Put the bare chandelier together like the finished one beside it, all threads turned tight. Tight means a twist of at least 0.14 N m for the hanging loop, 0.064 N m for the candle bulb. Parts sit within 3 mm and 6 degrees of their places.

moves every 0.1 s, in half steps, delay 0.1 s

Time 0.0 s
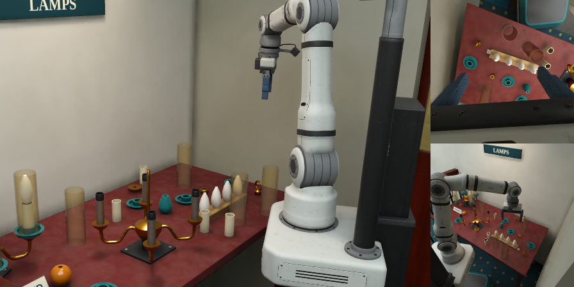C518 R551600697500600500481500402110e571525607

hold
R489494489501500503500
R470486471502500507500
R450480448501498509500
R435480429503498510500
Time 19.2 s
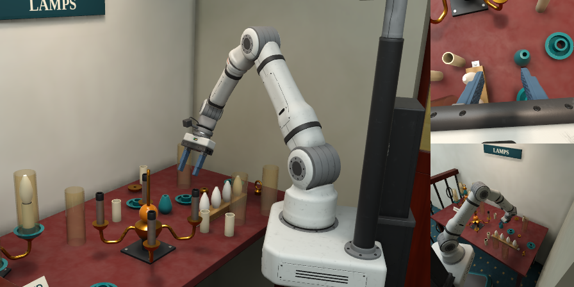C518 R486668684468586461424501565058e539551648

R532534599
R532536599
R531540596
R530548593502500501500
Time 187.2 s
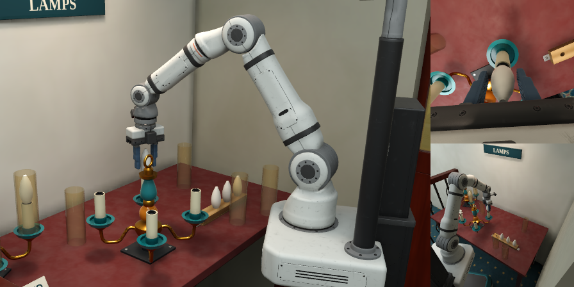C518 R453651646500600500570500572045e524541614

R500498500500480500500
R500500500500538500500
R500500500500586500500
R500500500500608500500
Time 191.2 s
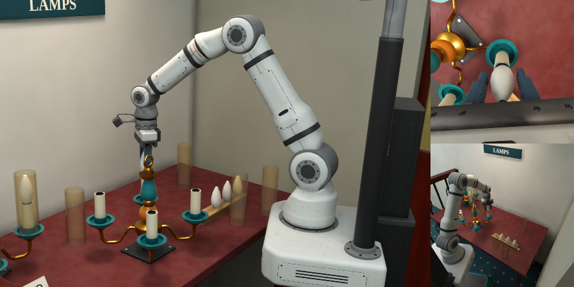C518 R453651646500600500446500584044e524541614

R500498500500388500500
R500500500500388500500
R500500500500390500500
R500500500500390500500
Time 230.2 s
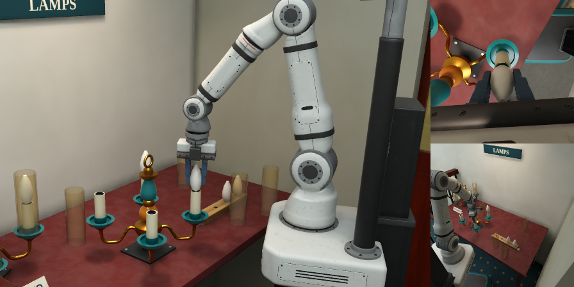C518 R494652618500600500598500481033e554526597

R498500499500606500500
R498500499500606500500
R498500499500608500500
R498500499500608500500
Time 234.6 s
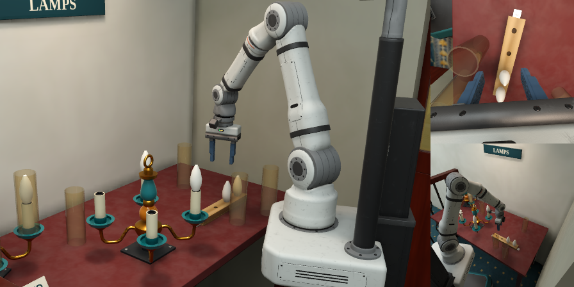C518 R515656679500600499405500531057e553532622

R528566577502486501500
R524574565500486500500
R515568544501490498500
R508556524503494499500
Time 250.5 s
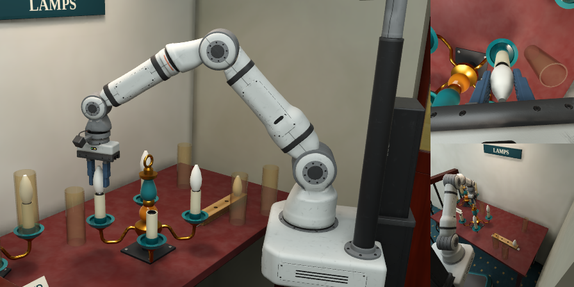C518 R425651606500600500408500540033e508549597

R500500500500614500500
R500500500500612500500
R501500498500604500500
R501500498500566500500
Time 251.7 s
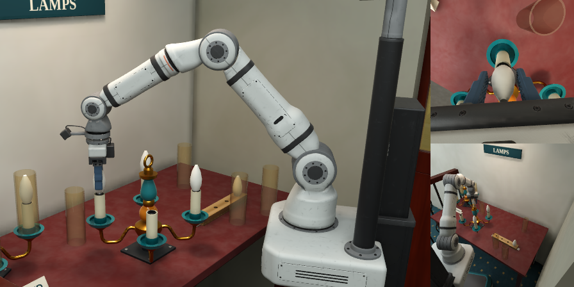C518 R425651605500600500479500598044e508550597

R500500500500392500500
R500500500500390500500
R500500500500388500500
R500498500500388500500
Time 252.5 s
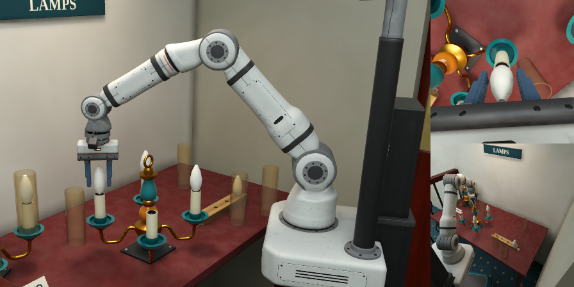C518 R425651605500600500403500475044e508550597

R500498500500388500500
R500500500500388500500
R500500500500388500500
R500500500500388500500
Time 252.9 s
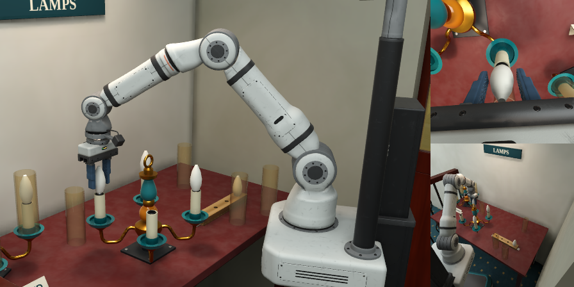C518 R425651606500600500462500407044e508549597

R500500500500388500500
R500500500500390500500
R500500500500390500500
R500498500500388500500
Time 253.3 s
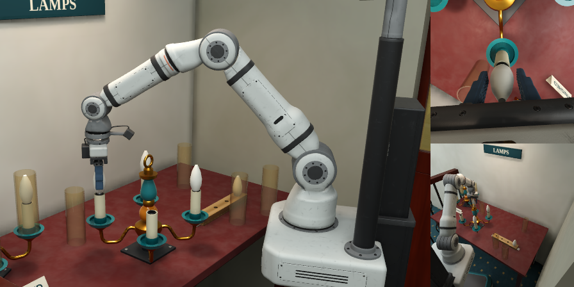C518 R425651606500600500532500405044e508550597

R500500500500388500500
R500500500500388500500
R500500500500388500500
R500498500500388500500
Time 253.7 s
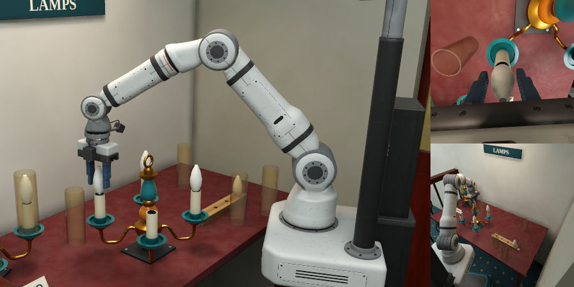C518 R425651606500600500595500470044e507550597

R500500500499388502500
R500500500499388502500
R502498501502390501500
R502498501502390501500
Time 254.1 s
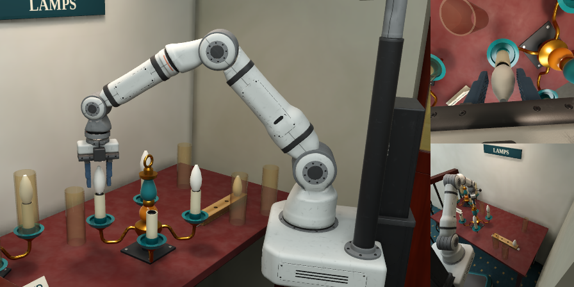C518 R425651606500600499592501540044e508550597

R501500498500388500500
R500500500500394500484
R500500500500432500500
R500500500500480500500
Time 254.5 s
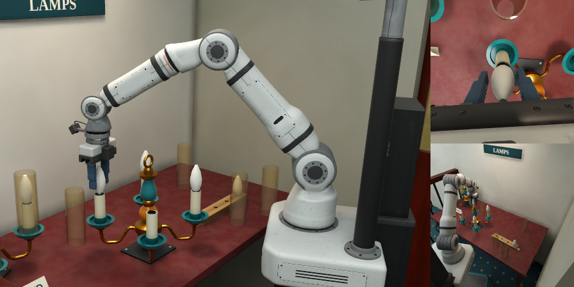C518 R425651606500600500535500594038e508550597

R500500500500540500500
R499500497500588500500
R499500497500608500500
R499500497499614502495
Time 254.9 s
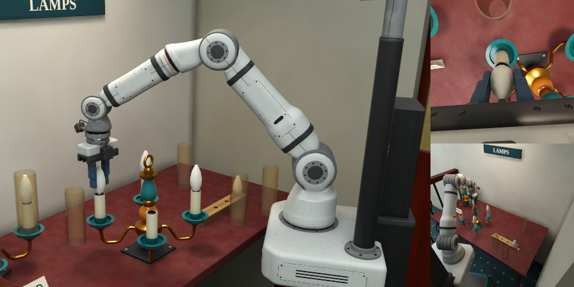C518 R425651606500600500575500566032e508550597

R499500497499614502500
R499500497500614500500
R498500499500614500500
R498500499499614502500
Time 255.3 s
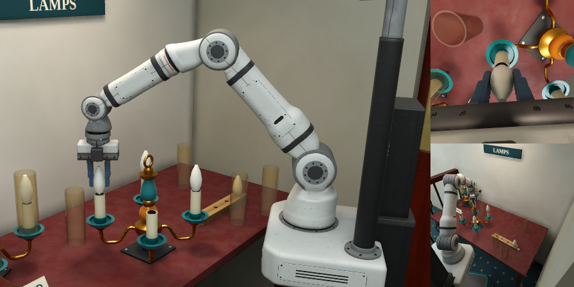C518 R426651606500600500599500489032e508550597

R498500499499614502500
R498500499500616500500
R498500499500614500500
R498500499500614500500
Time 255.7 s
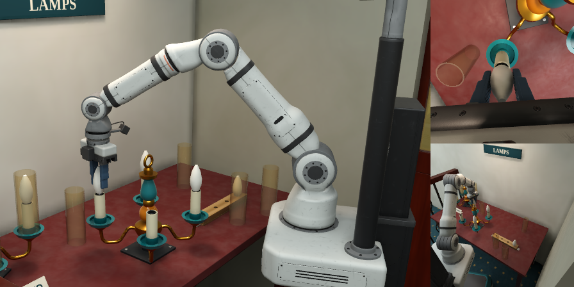C518 R426651606500600500566500425032e508550597

R498500499500614500500
R497500501499614502500
R497500501500614500500
R497500501500614500500
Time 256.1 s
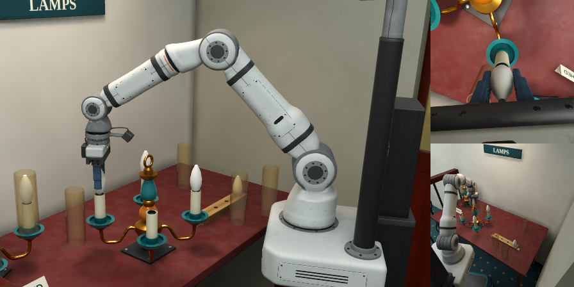C518 R426651606500600500489500401032e508550597

R499500502500614500500
R499500502500614500500
R500500500500614500500
R500500500500612500500
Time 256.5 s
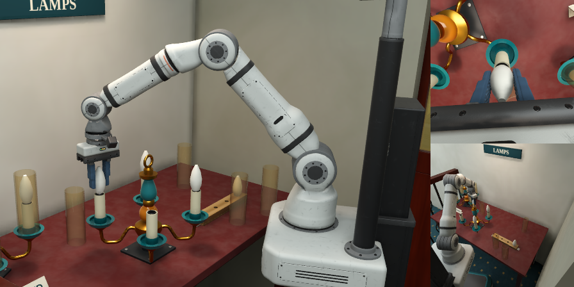C518 R425651605500600499419500442032e507550597

R500500500500612500500
R500500500500612500500
R500500500500612500500
R500500500500612500500
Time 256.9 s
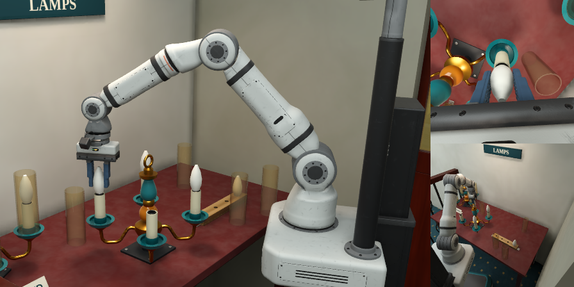C518 R425651606499600500402500520032e508550597

R500500500500612500500
R501500498500612500500
R501500498500614500500
R501500498498606499500
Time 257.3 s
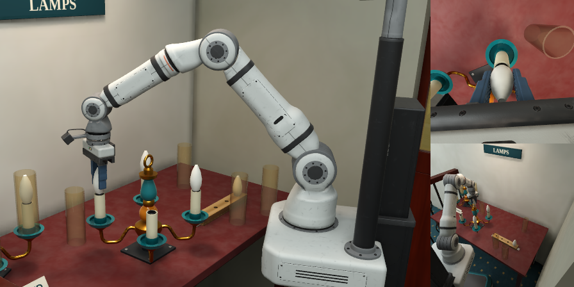C518 R425652606499600500458500591032e508550597

R501500498498566499500
R501500498500524500500
hold
hold
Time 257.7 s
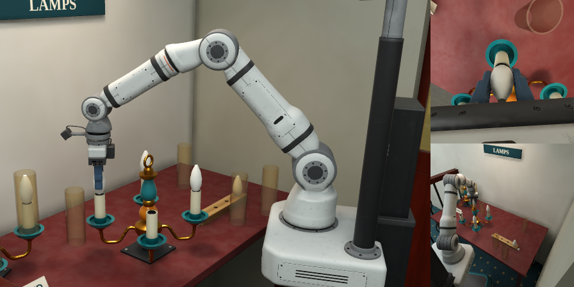C518 R425652606499600500487500599032e508550597

R501500498498498499512
R501500498498488499500
R501500498500450500500
R501500498500412500500
R500498500500392500500
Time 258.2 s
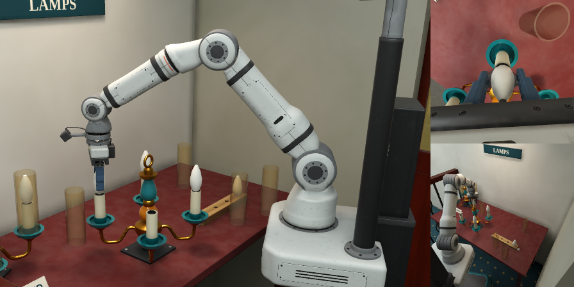C518 R425652605499600500463500593044e508550597

R500498500500388500500
R500500500500388500500
R502500501500388500500
R502500501500388500500
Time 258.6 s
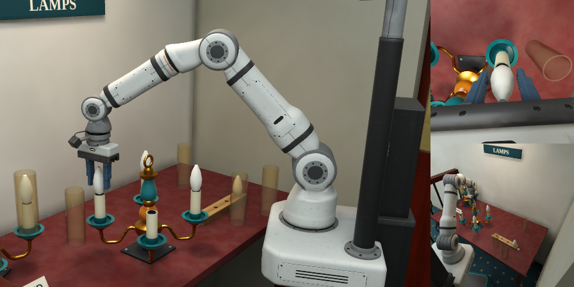C518 R425652605499600500403499526044e508550597

R500498500500388500500
R500500500500390500500
R499500502500390500500
R499500502500388500500
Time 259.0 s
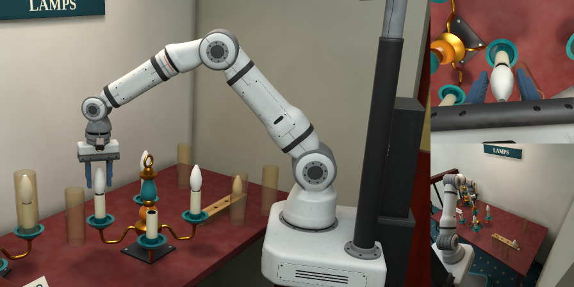C518 R425652605499600500410499456044e508550597

R500498500500388500500
R500500500500388500500
R500500500500388500500
R500500500500388500500
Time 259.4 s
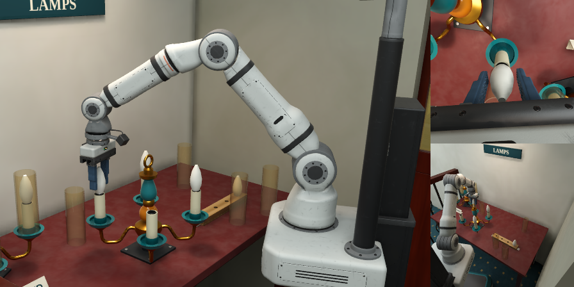C518 R425652606500600500482499402044e507550597

R500500500500388500500
R500500500500388500500
R500500500502388501500
R500498500502388501500
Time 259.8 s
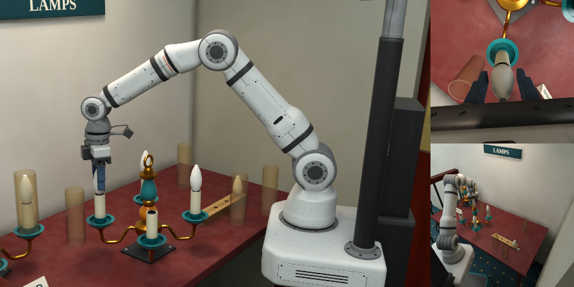C518 R425652606500600500560500420044e507550597

R501498498500390500500
R500500500500390500500
R500500500500388500500
R502500501500388500500
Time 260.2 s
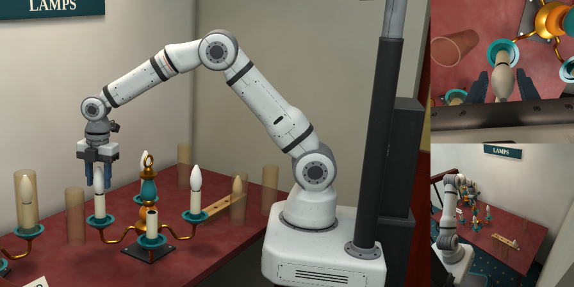C518 R425652606500600500598500479044e507550597

R502500501500388500500
R500500500499388502500
R501498498499388502500
R501498498500388500500
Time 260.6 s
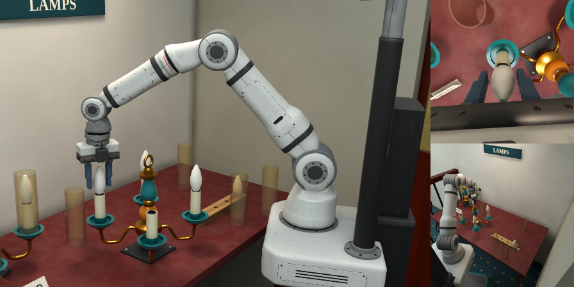C518 R425652606499600500581501558044e507550597

R500500500500396500485
R500500500500432500500
R502500501500480500500
R500498500500536500500
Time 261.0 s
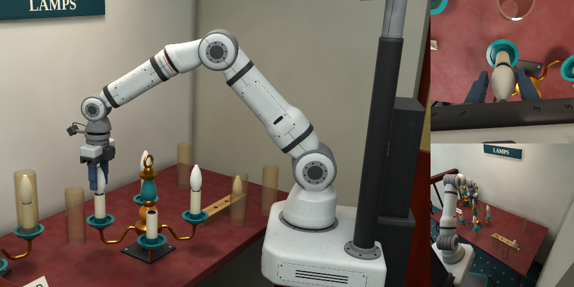C518 R425652606500600500534500594035e507550597

R500500500500582500500
R498500499500604500500
R498500499500608500500
R498500499500608500494
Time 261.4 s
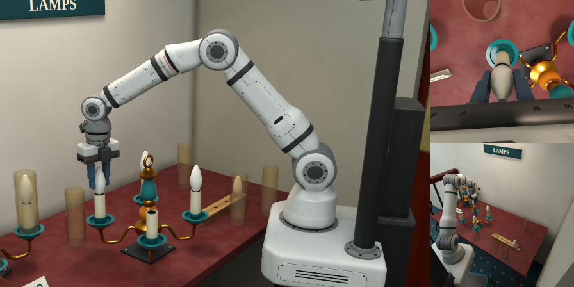C518 R425652606500600500585500552033e507550597

R498500499500608500500
R498500499500608500500
R498500499500606500500
R498500499500606500500
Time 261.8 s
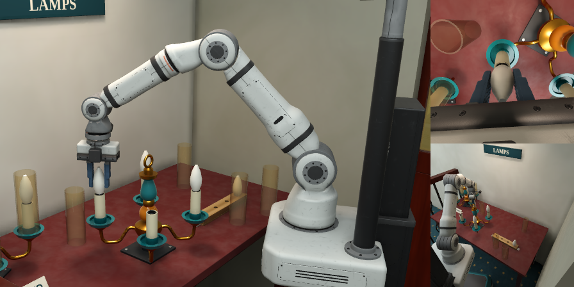C518 R425652606500600500599500486033e507550597

R498500499500608500500
R498500499500608500500
R498500499500608500500
R498500499498608499500
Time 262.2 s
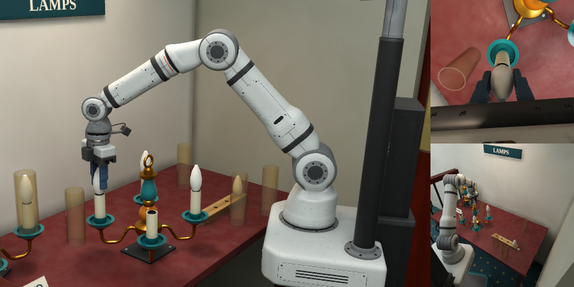C518 R425652606500600500560500420033e507550597

R498500499498608499500
R498500499500608500500
R498500499500608500500
R498500499498608499500
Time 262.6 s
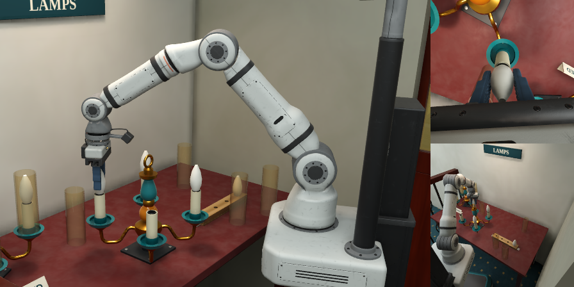C518 R425652606500600500486500401033e507550597

R500500500498608499500
R500500500499608502500
R500500500499608502500
R500500500500606500500
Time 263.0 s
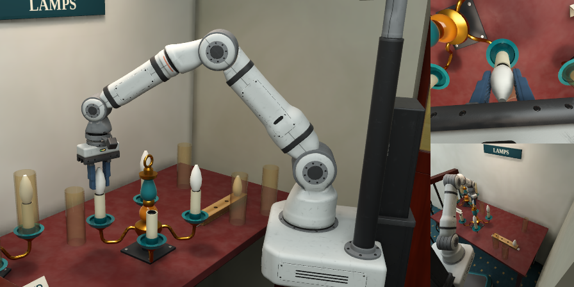C518 R425652606500600500419500441033e507550597

R500500500500604500500
R500500500499590502500
R500500500500576500500
R500500500500570500500
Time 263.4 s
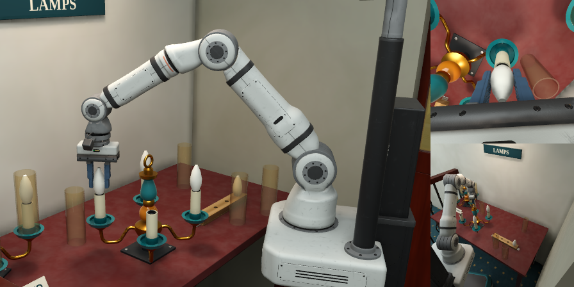C518 R425652606500600500400500507033e507550597

R500500500499564502500
R500500500499542502500
R500500500499518502500
hold
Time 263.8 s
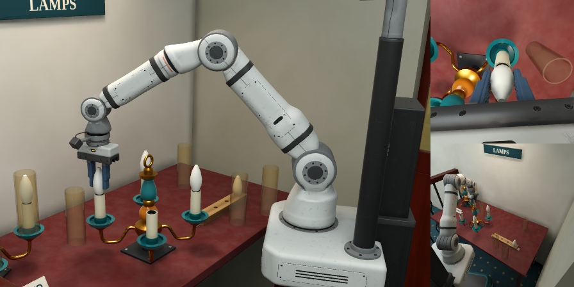C518 R425652606500600500409500541033e507550597

hold
R500500500499502502514
hold
hold
hold
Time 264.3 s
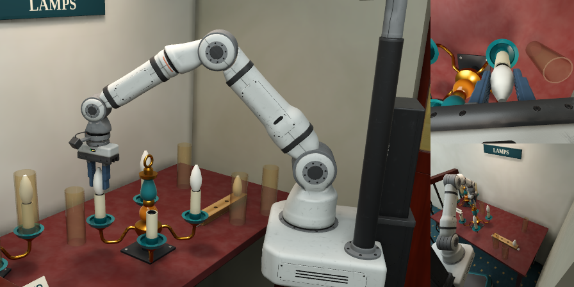C518 R425652606500600500409500542039e507550597

hold
hold
R500494500
R500474500500498500500
R505448504
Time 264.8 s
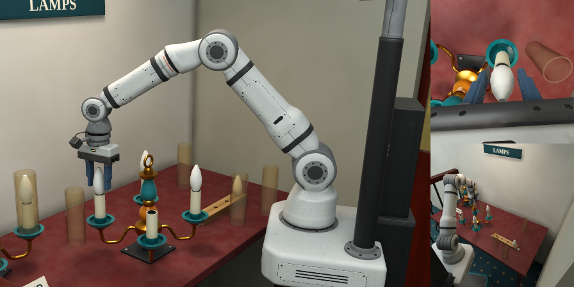C518 R425652606500600500410500543047e507550597

R518424515500494500500
R531412530500490500510
R548422547500486500500
R562440561500484500500
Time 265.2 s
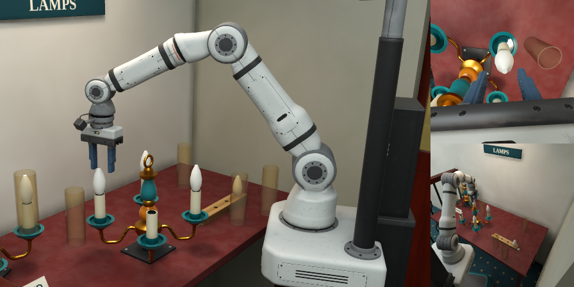C518 R430635610499600500407499538047e518542599

R573462572500484500500
R578476574501486498500
R578488574501486498500
R578496576501484498500
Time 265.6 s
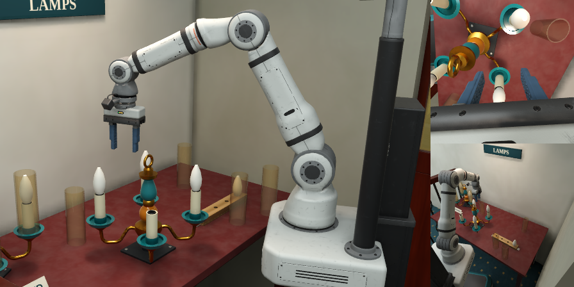C518 R445628625499600500404500527057e531535603

R579504578500484500500
R580510576500486500500
R578514574501486498500
R576518575501486498500
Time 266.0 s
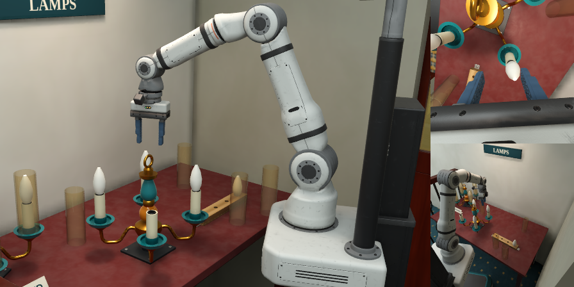C518 R460629640499600499401499517057e538532606

R576522575501486498500
R578524576502486501500
R577526573502486501500
R575530572501486498500
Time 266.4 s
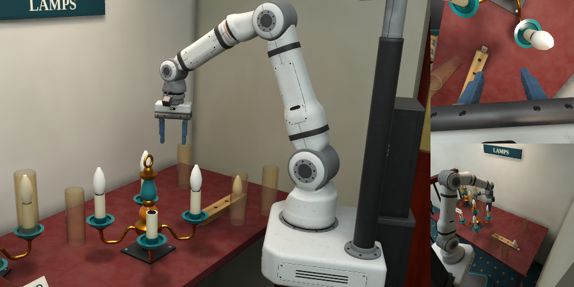C518 R476633656499600499400499506057e544531610

R575534572501486498500
R575536572501486498500
R575536572500486500500
R573540572500486500500
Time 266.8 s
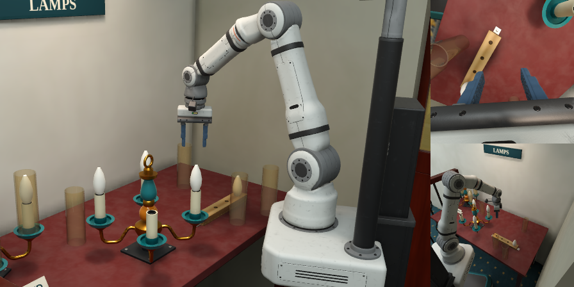C518 R492640672500600500400500496057e548531617

R571542571503488499500
R572544569503488499500
R570548568500486500500
R568552568500486500500
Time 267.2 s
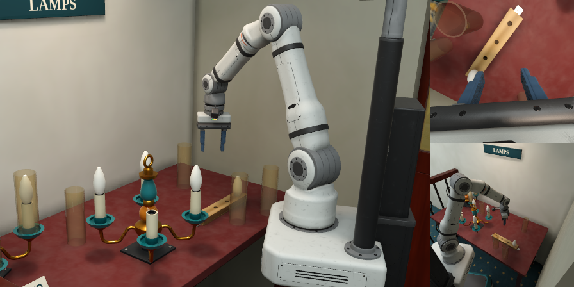C518 R510651689500600500401500485057e550535630

R567554565501486498500
R566558562503486499500
R560566560502486501500
R554570554500488500500
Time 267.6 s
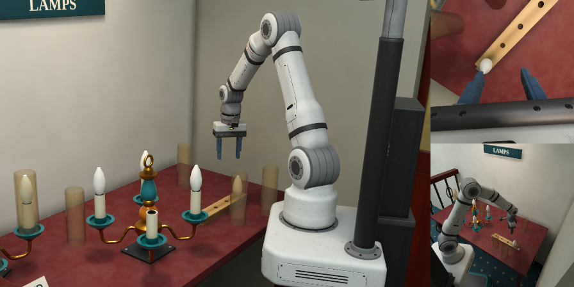C518 R524663703500600500403500474057e552542643

R539566537501490498500
R522554521503492499500
R508530507
R502508501500498500500
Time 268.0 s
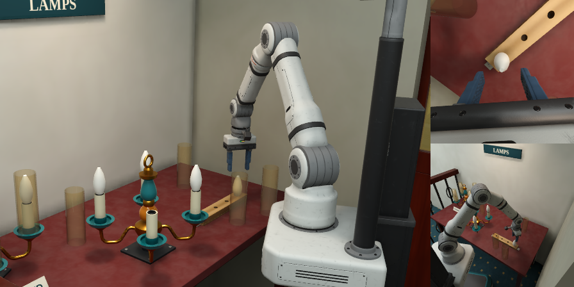C518 R531675710500600500405500468057e553548651

hold
hold
R497516501
R497534501
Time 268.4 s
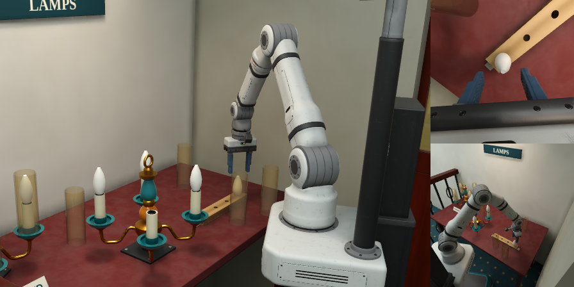C518 R531676710500600500406500467057e553549652

R499548502
R500554500
R500552500
R500548500
